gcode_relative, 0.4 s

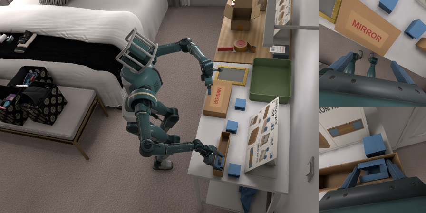R 497 -541 846, 62 -21 -76, -31 -95 1, 76. L 477 -54 1006, 0 0 -100, 0 -100 0, 110. Base. Camera 394 -1330 2491, -13 61 -78, 99 0 -17

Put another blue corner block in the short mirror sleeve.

T1 G91 G1 X-4.4 Y5.2 Z14.3 A-9.8 B10.8 C-10.0 S76.2
